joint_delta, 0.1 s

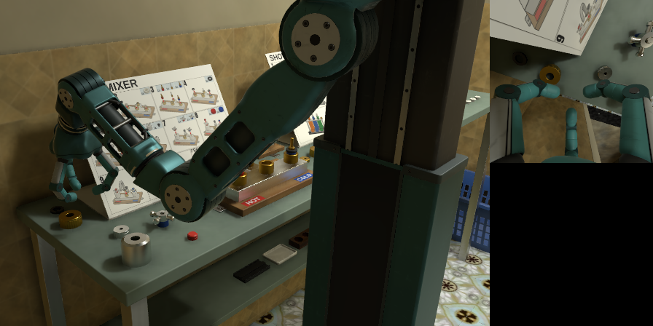R joints 73 33 97 -15 -92 -162, 197 -489 81, 0 0 -100, 13 99 0, 40, tips 0 -28 136, 24 14 136, -24 14 136. Torso joints 625. Base. Camera 620 369 526, -67 -64 -38, -69 72 1

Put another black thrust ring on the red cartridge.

R489572366490557530499t500500500i500500500m500500500 B500500500
